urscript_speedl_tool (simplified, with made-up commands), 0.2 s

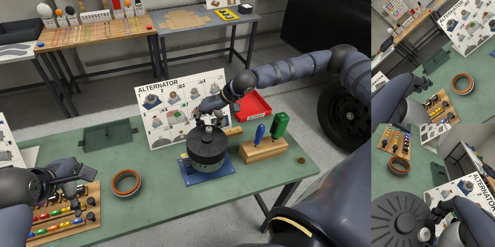R 62 588 567, 0 100 -1, -97 0 23, 42, tips 15 18 124, 24 75 125, 6 76 126, -10 41 66, -21 39 59. L -285 482 254, 0 100 0, 25 0 -97, 96, tips 15 12 123, 21 -106 124, 4 -106 125, -13 -107 122, -28 -104 102. Base. Camera 804, -3 71 70, 100 4 0

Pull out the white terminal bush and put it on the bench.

right: speedl(in_tool([0.001, 0.002, 0.079, 0.00, 0.00, 0.00]), a=5)
right: rq_move(141)
right: set_thumb([0.000, 0.000, 0.000])
right: set_index([0.000, 0.000, 0.000])
right: set_middle([0.000, 0.000, 0.000])
right: set_ring([0.000, 0.000, 0.000])
right: set_little([0.000, 0.000, 0.000])
left: speedl(in_tool([0.000, 0.000, 0.000, 0.00, 0.00, 0.00]), a=5)
left: rq_move(0)
left: set_thumb([0.000, 0.000, 0.000])
left: set_index([0.000, 0.000, 0.000])
left: set_middle([0.000, 0.000, 0.000])
left: set_ring([0.000, 0.000, 0.000])
left: set_little([0.000, 0.000, 0.000])
set_base([0.000, 0.000, 0.00])
